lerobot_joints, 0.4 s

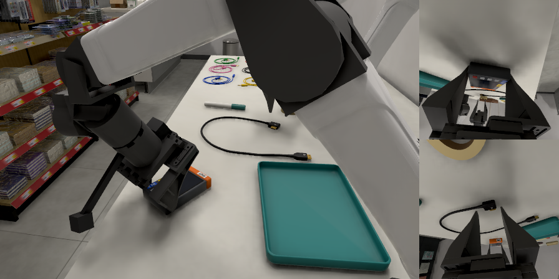R joints 12 -21 140 49 71 -53, 250 -238 42, 15 36 -92, -92 39 1, 42. L joints 16 42 72 76 58 -108, 447 136 17, -28 -47 -84, 85 -52 0, 70. Camera 269 490 347, 20 -85 -49, -97 -23 0
{"right_j1.pos": 11.9, "right_j2.pos": -21.3, "right_j3.pos": 139.5, "right_j4.pos": 48.6, "right_j5.pos": 71.3, "right_j6.pos": -53.1, "right_grip.pos": 56, "left_j1.pos": 15.7, "left_j2.pos": 41.8, "left_j3.pos": 72.3, "left_j4.pos": 75.7, "left_j5.pos": 58.4, "left_j6.pos": -108.4, "left_grip.pos": 93}

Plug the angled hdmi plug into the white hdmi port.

{"right_j1.pos": 6.3, "right_j2.pos": -23.8, "right_j3.pos": 142.3, "right_j4.pos": 47.5, "right_j5.pos": 65.9, "right_j6.pos": -57.4, "right_grip.pos": 56, "left_j1.pos": 15.7, "left_j2.pos": 41.8, "left_j3.pos": 72.3, "left_j4.pos": 75.7, "left_j5.pos": 58.4, "left_j6.pos": -108.4, "left_grip.pos": 80}
